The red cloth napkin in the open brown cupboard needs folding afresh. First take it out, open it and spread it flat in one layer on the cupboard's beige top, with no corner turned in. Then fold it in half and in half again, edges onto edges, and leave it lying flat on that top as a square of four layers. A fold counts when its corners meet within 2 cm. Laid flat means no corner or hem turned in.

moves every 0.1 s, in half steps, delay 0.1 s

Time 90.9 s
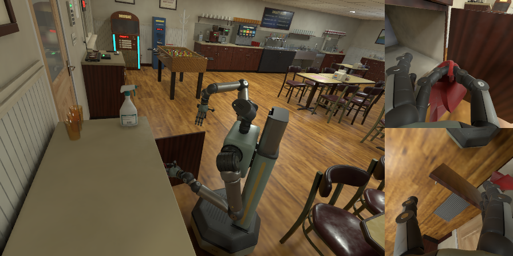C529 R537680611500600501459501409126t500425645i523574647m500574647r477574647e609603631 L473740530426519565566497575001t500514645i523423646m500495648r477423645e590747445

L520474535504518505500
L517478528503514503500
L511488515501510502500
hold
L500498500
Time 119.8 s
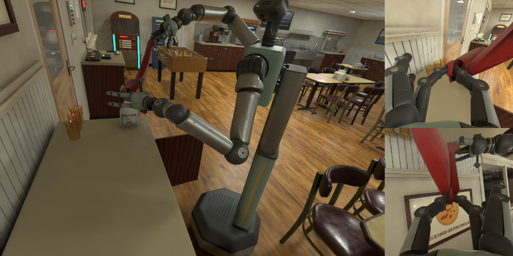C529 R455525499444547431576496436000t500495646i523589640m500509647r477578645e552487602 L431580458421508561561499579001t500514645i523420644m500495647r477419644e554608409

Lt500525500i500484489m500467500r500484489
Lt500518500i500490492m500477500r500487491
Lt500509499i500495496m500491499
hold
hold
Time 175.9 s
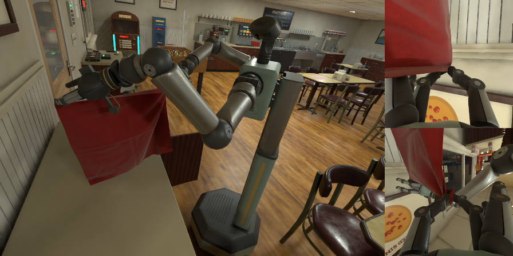C529 R482558433477513404597500477000t500495645i523589640m500509647r477578645e531531571 L411559379412547496505500400000t500505644i523422645m500492649r477423645e526575385

R509530481502506499500e496510471 L522528462499506498500
R498546501505508498500e497510484 L506544489500506496500
R488556527510510493500 L488554523502504495500
R479556547512510492500 L474554549500502496500
R477554556513510494500 L471554561499502494500
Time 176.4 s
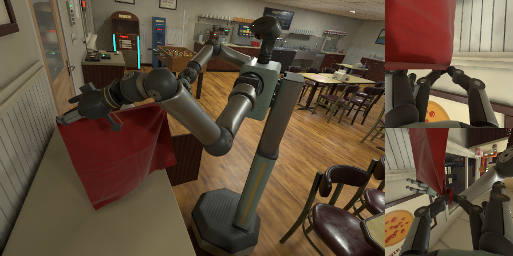C529 R483569430471517406596499471000t500495645i523589640m500509647r477578645e531533567 L414569372413549501500501400000t500505644i523422645m500492649r477423645e527582386

R475556557515512493500 L471554561501504493500
R477556552515512493500 L472556559502504495500
R476556550515510493500e500500511 L471556557502504495500e496502502
R478556549515510493500e501498508 L471556557502504495500e494494501
R475554553515512493500e500502509 L469556558502504495500
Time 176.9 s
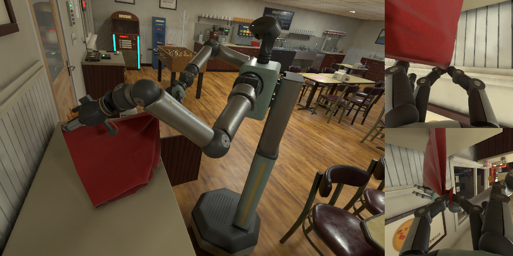C529 R475585444464530412592497461000t500495645i523589640m500509647r477578645e530534574 L404584389416554503497502400000t500505644i523422645m500492649r477423645e527585388

R475554553514512492500e498508510 L470554560502504495500
R475556553514510492500e499506507 L471554561501504493500
R475558553515510493500 L472556559501504493500
R475556553515510493500 L471556557502504495500e473494514
R477558552514510492500 L473556556502504495500e468504521
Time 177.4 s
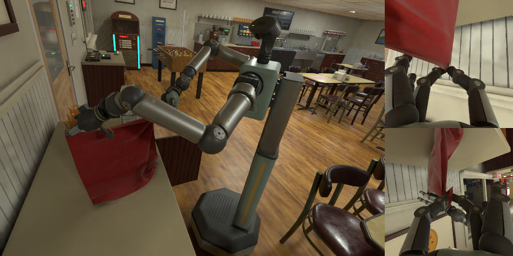C529 R467600458458544421587497452000t500495645i523589640m500509647r477578645e530535577 L395600404420559507494503400000t500505644i523422645m500492649r477423645e523582389

R477558552511510491500e492538517 L472556559502504495500e463518530
R477558552511510491500e491544519 L473558556502504495500
R477558552510508489500e493534510 L472560561501506493500
R478558549508508490500e494526501 L472558559501506493500
R477558547508508490500e494538505 L473558556501504493500
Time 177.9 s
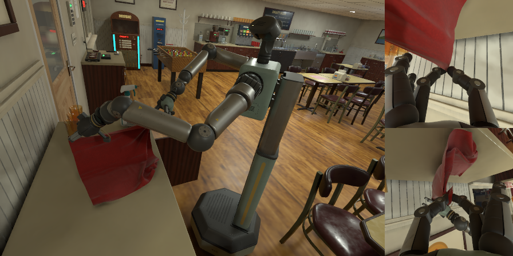C529 R460617472456556430583495444000t500495645i523589640m500509647r477578645e529542581 L386617420424564511491505401000t500505644i523422645m500492649r477423645e513587397

R480560548508508490500e493548510 L473558558501504493500
R479560551510508489500 L473558558501504493500
R479558551510508489500 L473558558504506494500
R480558548508508490500 L474558555504504494500
R479560547508506490500 L474558555501504493500
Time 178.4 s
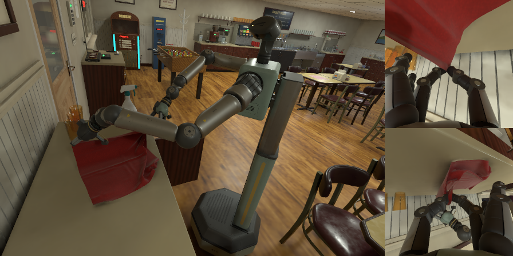C529 R453634486457566438578492438000t500495645i523589640m500509647r477578645e528551583 L378634435429569515487508401000t500505644i523422645m500492649r477423645e503594411

R478560549508506490500 L473558558501504493500
R478558549508508490500e497550493 L473558556502504495500
R481554546508508490500e497546488 L475554553502504495500
R484544538507506492500 L480542544500504496500
R490530526506504495500 L488528532500502496500
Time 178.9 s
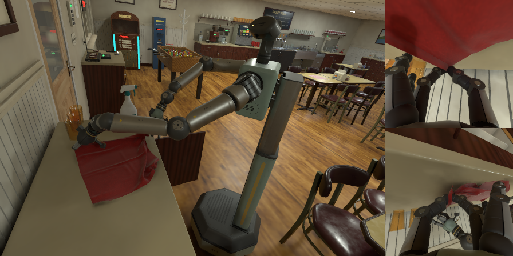C529 R447651498461575446573489432000t500495645i523589640m500509647r477578645e527561582 L370651450435573519483511402000t500505644i523422645m500492649r477423645e493596428

R498514514 L498512516
R502504505 L504502505500500500500
L506496499
hold
hold
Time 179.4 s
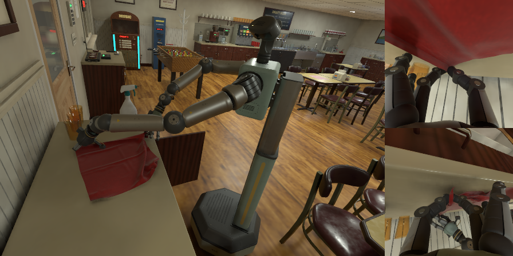C529 R445655502462577449571489430000t500495645i523589640m500509647r477578645e527563581 L367655454436574520482511402000t500505644i523422645m500492649r477423645e490594434

hold
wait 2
L506496499
L506496499
hold
hold
